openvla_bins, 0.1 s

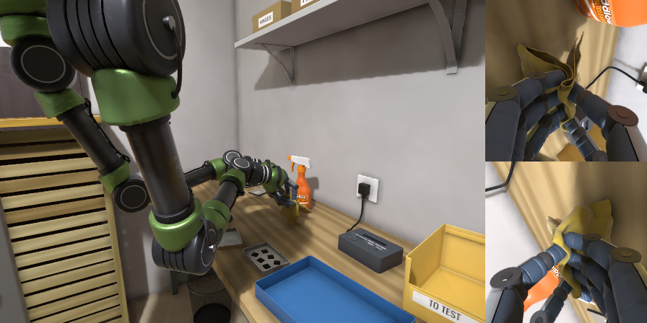R 172 136 913, 59 66 47, -76 64 4, 0, tips 0 -8 146, 12 7 146, -12 6 148. L 161 126 963, 66 74 13, 75 -67 2, 0, tips 0 5 146, 12 -9 146, -12 -7 148. Camera 1237, -2 -98 -22

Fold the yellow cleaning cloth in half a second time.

128 128 128 128 128 128 0 128 129 127 128 127 128 128 126 128 128 128 128 128 128 128 0 128 128 128 128 128 128 128 128 128
